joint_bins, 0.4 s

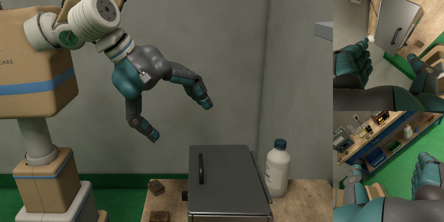R joints 34 38 63 92 -84 41, 651 -275 231, 30 81 -50, 77 -51 -37, 156, tips 0 -96 181, 43 93 184, 14 93 184, -14 93 184, -43 93 184. L joints -24 140 110 -75 74 -45, 334 590 371, -23 49 -84, 33 -77 -54, 111, tips 0 70 181, 43 -67 184, 14 -67 184, -14 -67 184, -43 -67 184. Torso joints 674. Camera 902 642 627, -91 -11 -40, -9 99 -7

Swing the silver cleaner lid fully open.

128 128 128 128 128 128 255 128 128 128 128 128 128 128 128 128 128 128 128 128 128 128 93 133 135 98 109 178 163 128 119 128 128 132 128 128 132 128 128 132 128 128 132 128 128
